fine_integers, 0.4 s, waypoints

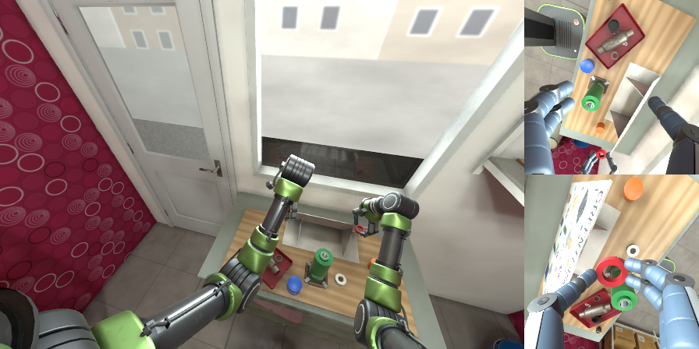R 598 -375 329, 0 -1 -100, -93 -38 1, 34, tips 0 -27 146, 12 24 146, -12 24 146. L 585 -57 456, -5 -1 -100, 100 9 -5, 93, tips 0 56 146, 12 -55 147, -12 -54 147. Base. Camera 119 4 1022, 75 6 -66, 8 -100 0
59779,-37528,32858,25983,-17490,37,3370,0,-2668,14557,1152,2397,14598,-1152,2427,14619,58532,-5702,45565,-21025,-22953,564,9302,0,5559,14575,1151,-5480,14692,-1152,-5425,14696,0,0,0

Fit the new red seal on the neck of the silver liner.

53131,-25851,29672,27373,-15217,-73,1902,0,-1861,14364,1152,1826,14472,-1151,1858,14498,59983,-1569,41562,-20138,-24127,-33,9297,0,5552,14580,1152,-5518,14689,-1151,-5414,14693,-7,-1,-1
